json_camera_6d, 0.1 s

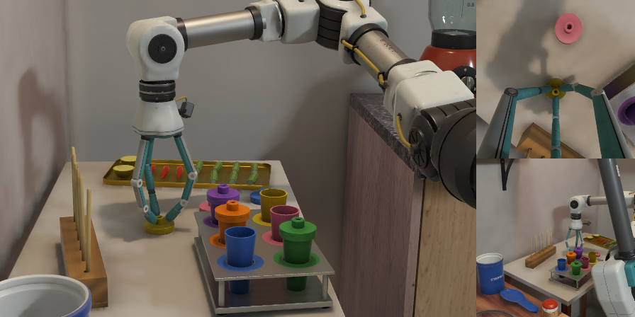R -136 96 1359, -1 96 28, 45 25 -86, 20, tips 0 -16 199, 15 8 199, -14 9 199. Camera 1301, 1 -96 -28
{"arm": {"position": [-0.136, 0.096, 1.359], "rotation": [0.892, -0.115, 0.438, 0.453, 0.253, -0.855], "gripper": 0.020, "thumb": [0.000, -0.016, 0.199], "index": [0.015, 0.008, 0.199], "middle": [-0.014, 0.009, 0.199]}}

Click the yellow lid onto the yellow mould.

{"arm": {"position": [-0.136, 0.098, 1.359], "rotation": [0.891, -0.115, 0.439, 0.453, 0.253, -0.855], "gripper": 0.012, "thumb": [0.000, -0.011, 0.199], "index": [0.011, 0.006, 0.199], "middle": [-0.010, 0.006, 0.199]}}
